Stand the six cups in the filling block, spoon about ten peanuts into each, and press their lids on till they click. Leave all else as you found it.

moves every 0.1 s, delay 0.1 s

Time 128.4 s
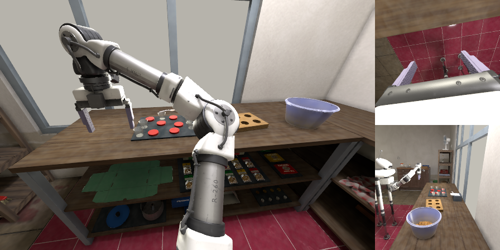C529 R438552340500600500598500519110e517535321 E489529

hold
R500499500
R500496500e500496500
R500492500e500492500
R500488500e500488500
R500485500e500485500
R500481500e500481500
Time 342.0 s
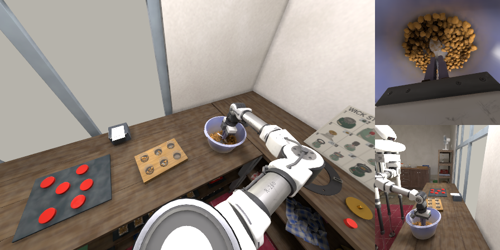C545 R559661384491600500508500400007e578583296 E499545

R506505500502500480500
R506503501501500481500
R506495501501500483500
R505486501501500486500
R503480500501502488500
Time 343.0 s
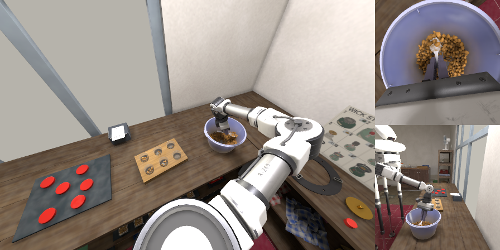C545 R561647383541591499497501400007e571564304 E499545

R492465500499511492500
R493467500499511493500
R494474500499508494500
R496482500499506496500
R498491500
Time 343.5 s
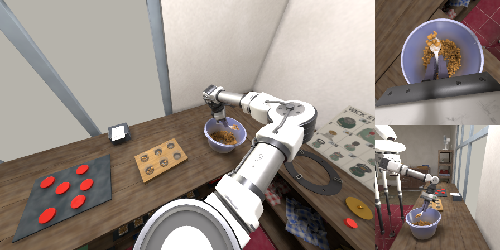C545 R558631383551586490480501402007e564555310 E499545

R499496500499501499500
hold
hold
hold
hold
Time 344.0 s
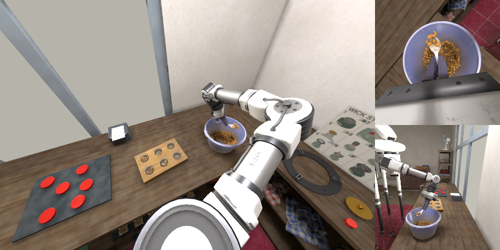C545 R557630383552585489478500402007e563554311 E499545

hold
hold
R494500499
R486499497500501500500
R476498494
R469498492
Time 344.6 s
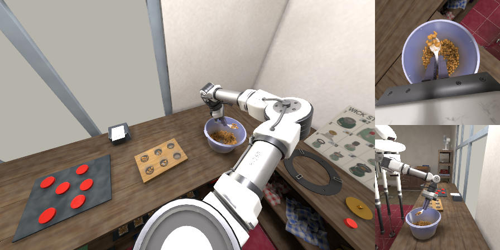C545 R554629383552585489478500402007e562554311 E499545

R461498490
R455498488500501500500
R451499487
R450500487500501499500
R450502488500501499500
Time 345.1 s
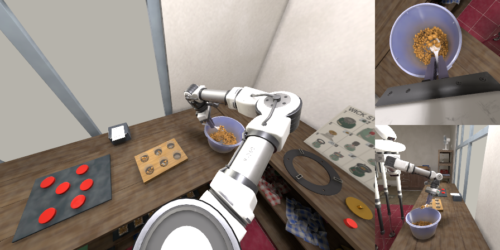C545 R534629377552585488477500403007e556552316 E499545

R451503488500502500500
R451505487
R451506487
R451508487500501500500
R451511488
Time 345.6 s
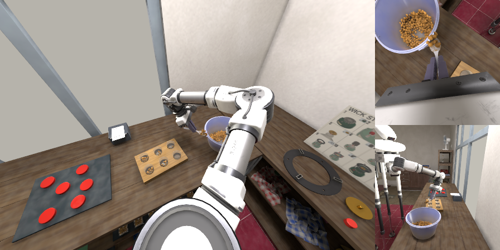C545 R508631370552584487475501403007e545554325 E499545

R452513488500501500500
R452515488499501500500e463503516
R453518488e461504515
R455520488500501500500
R459522489
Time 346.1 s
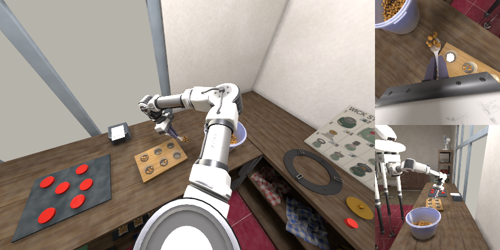C545 R482637364552584486473500404007e527557334 E499545

R465522490500501500500
R478523492501501501500
R492524493501501503500
R504522495502501506500
R509517496503501510500
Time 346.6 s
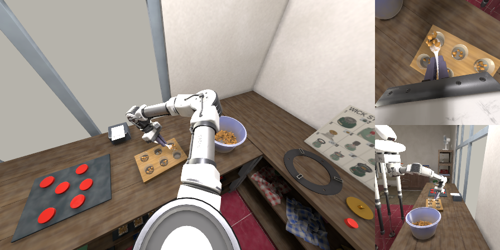C545 R468649359551585485471501404007e517565338 E499545

R510507499505503515500
R508498500507505521500
R508493499509506525500
R510492497510506526500
R511492496511507527500
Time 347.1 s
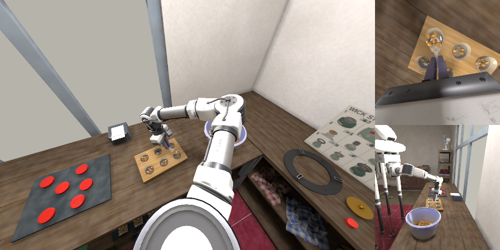C545 R472652358522597493465501406007e538565331 E499545

R512493495511507527500
R513493495512506526500
R512494496513506526500e558534441
R511495496513507526500
R511497497514507525500
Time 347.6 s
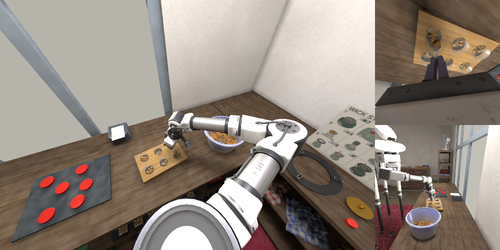C545 R478649355475596514454501411007e571573306 E499545

R512499497515507525500e532547429
R511499496515506525500e523552426
R511499496515506524500e513551427
R510500495516506523500e504545429
R509503494517506523500e498537435
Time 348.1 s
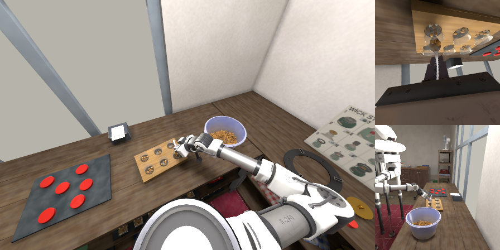C545 R483647353440568541443500418007e586598269 E499545

R508503493517505522500e495525446
R508504494514505519500e491524456
R507504495512505515500e480540456
R504504496509503511500e473547460
R502501497507501507500e473540469
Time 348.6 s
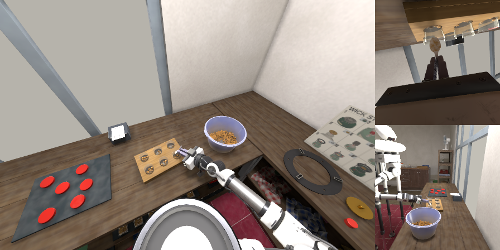C545 R488648350428530562435499424007e582616240 E499545

R501500499504500503500
hold
R500500500500500500500
hold
hold
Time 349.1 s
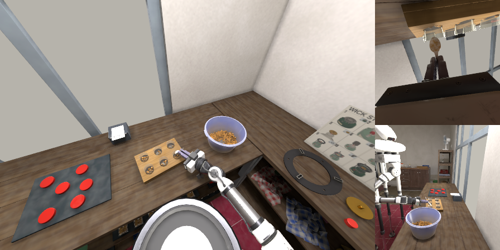C545 R489649350427521565433500425007e574627232 E499545

R499494501498500498500
R499487502495499494500e531453529
R499478503492497491500e535435541
R502472506491496489500e526439538
R512469511491494488500e514459526
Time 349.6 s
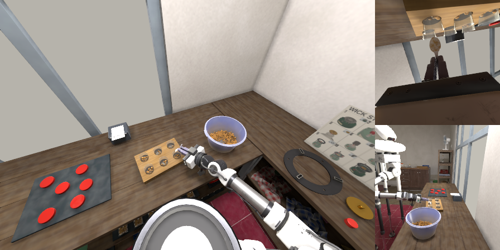C545 R489642351428533561436500423007e584610242 E499545

R523469515491493489500e507474517
R533470519492492489500
R538471521493490489500
R541473523493490489500
R543476524493490489500
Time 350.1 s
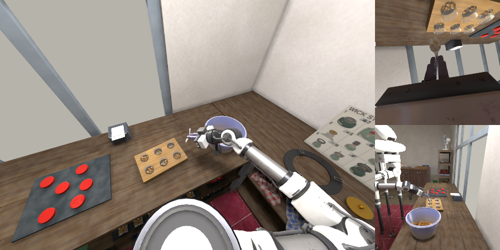C545 R503626360429556543448500415007e589593254 E499545

R545481526493490488500
R547486527494490488500
R548492527494490487500
R549498527495491487500
R550505528496491487500
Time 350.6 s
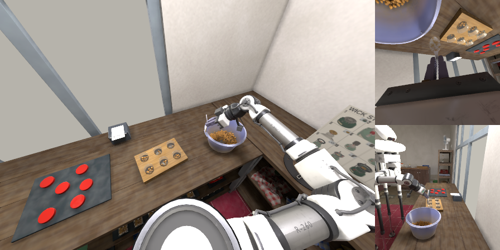C545 R528618374438575524465500406007e588581270 E499545

R548513527496491487500
R533526523497492490500
R517539518498495494500
R501546512500498498500
R492545506501500501500
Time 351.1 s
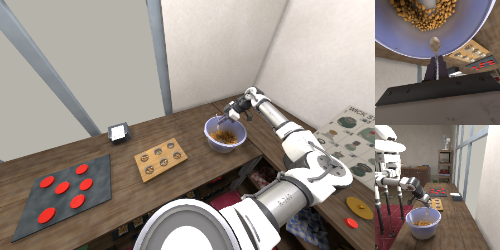C545 R545630386448584512477500403007e582579287 E499545

R491540502
R494535501
R497531500
R500528500500500500500
R504524499
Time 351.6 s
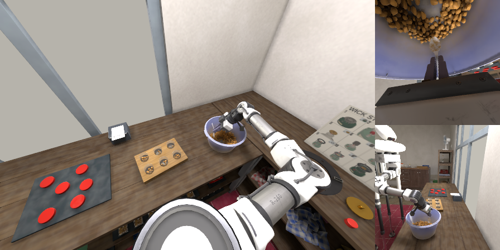C545 R541649387447584513477500403007e581590289 E499545

R508520498500500499500
R516513497499500496500
R523509495498500493500
R526505494498500488500
R525504494497500485500
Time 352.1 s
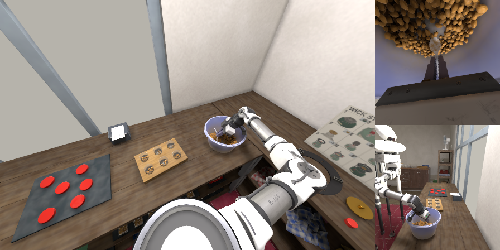C545 R549657385453587511477500403007e580592289 E499545

R520504495496500482500
R515505497495500481500
R510505498495500480500
R508506499496500480500
R507506499496500480500
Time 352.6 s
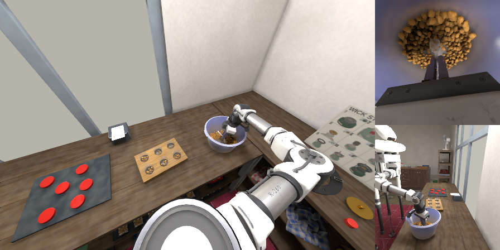C545 R558659383484599504478500403007e580582293 E499545

R507506498496500481500
R506505499495500481500
R506503499496500481500
R506495499496500483500
R505487499497500486500
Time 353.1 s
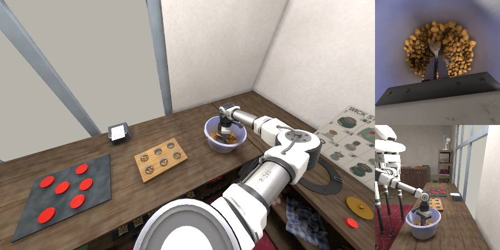C545 R561661382520598496478501402007e573571303 E499545

R503480500498500488500
R500478500498500490500
R498474500497500491500
R496469501497500491500
R494466501498500492500
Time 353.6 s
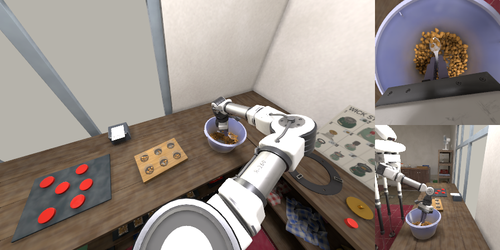C545 R562650382536593492478501402007e569564307 E499545

R493466501498500492500
R493466501498500492500
R492467502498500493500
R494473502499500494500
R496482501499500496500
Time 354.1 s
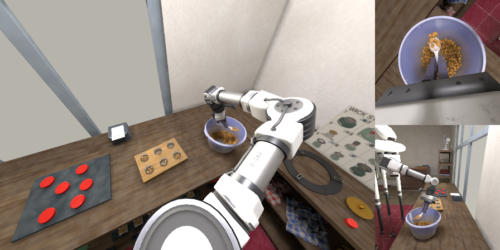C545 R558631383550586490478501402007e562552310 E499545

R498491500499500498500
R499496501
hold
hold
hold
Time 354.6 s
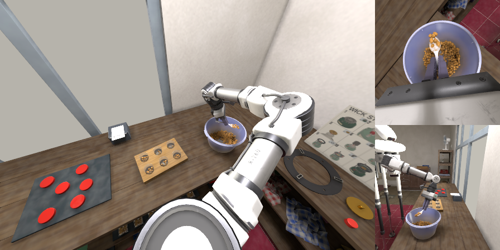C545 R557629383551585489478501402007e561550311 E499545

hold
R494500499
R487500498500499500500
R477499497500497499500
R470499495500496499500
R461499494500495500500
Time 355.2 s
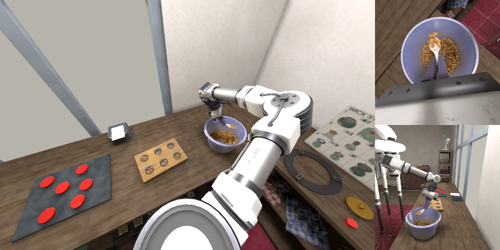C545 R552629383552585490480501402007e560550312 E499545

R456500494500495500500
R452501494500494500500
R451503493500494500500
R451503493500494500500
R451504493500494500500
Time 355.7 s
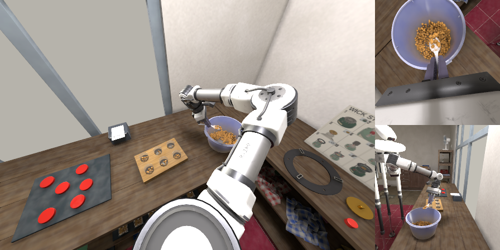C545 R529629379553585495490501401007e553548317 E499545

R451506493500494500500
R451507493499495500500
R451508493499495500500
R451508493500494500500
R451509493500494500500
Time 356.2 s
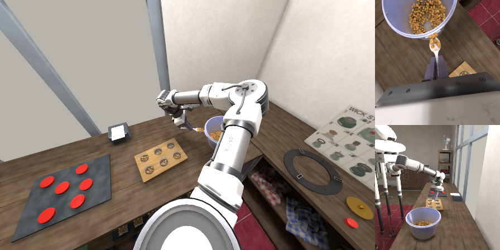C545 R503632375554584500500500400007e540550326 E499545

R452511493500494500500
R452512493500494500500
R452512493500494500500
R452513493500494500500
R454515493500494500500
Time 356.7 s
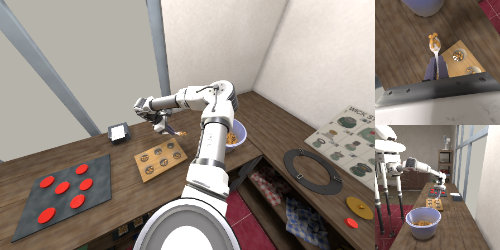C545 R478638372554584506511500401007e523555335 E499545

R456515493500495500500
R461515494500495500500
R474518497500496502500
R488522499500497504500
R502522502499500506500
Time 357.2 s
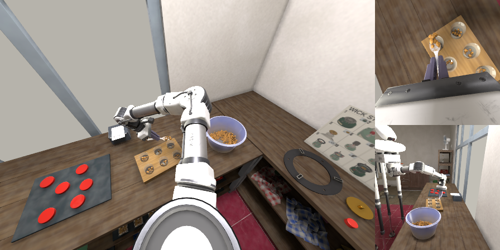C545 R457646369553584511520500402007e507562339 E499545

R509518503499502508500
R509508505498505513500
R506498505497508519500
R506493505497511523500
R508493504498512525500
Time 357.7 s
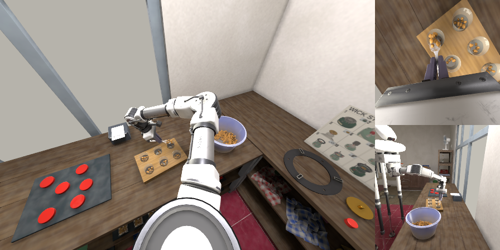C545 R459653370535593506514501401007e518566338 E499545

R511493502499512526500
R513493500500512527500
R513494501501512527500
R511494501502512527500
R510495501503512526500
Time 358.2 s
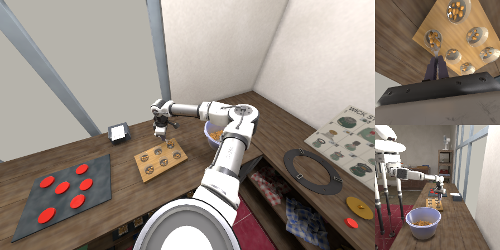C545 R464649371489599502492501400007e548573327 E499545

R511496501505512526500
R511497500506512526500
R511498500507512525500
R510500500508512525500
R510501499509511525500
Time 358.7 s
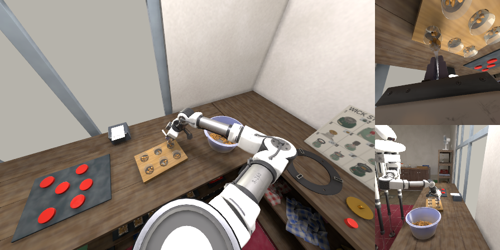C545 R470647372447583517470501405007e571590305 E499545

R511501497510511524500
R510501497511512523500
R509503496512512523500
R508504495512511521500e490556441
R507504494511509518500
